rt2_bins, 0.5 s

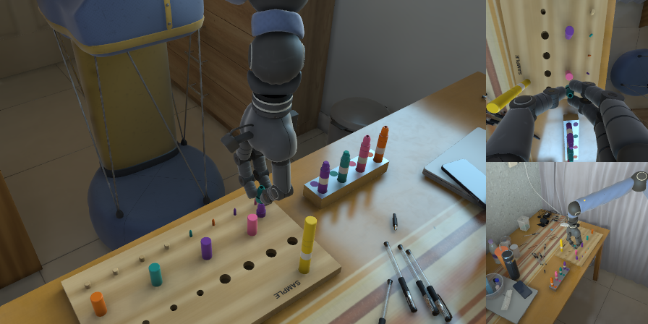R 886 -107 127, -6 0 -100, -100 3 6, 2, tips 0 -12 176, 15 13 178, -15 12 178. Base. Camera 1369 -462 686, -65 42 -64, 54 84 0

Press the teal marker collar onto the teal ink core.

0 121 216 151 128 128 136 255 128 128 128 128 128 128 128 128 128 128 128 128
